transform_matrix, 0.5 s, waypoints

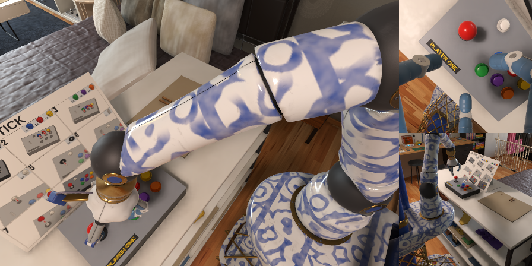R 448 345 992, 23 20 -95, 32 -94 -12, 64, tips 0 -40 142, 35 20 141, -35 20 141. Base. Camera 205 365 1505, 36 -50 -79, -80 -60 3
matrix: 0.918 0.325 0.228 0.448 0.281 -0.938 0.205 0.345 0.280 -0.124 -0.952 0.992; gripper: 0.064; thumb: 0.000 -0.040 0.142; index: 0.035 0.020 0.141; middle: -0.035 0.020 0.141
base: 0.000 0.000 0.000

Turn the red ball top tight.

matrix: 0.838 0.360 0.410 0.404 0.210 -0.906 0.367 0.306 0.504 -0.221 -0.835 1.021; gripper: 0.069; thumb: 0.000 -0.043 0.145; index: 0.038 0.021 0.145; middle: -0.037 0.021 0.145
base: 0.000 0.000 -0.001
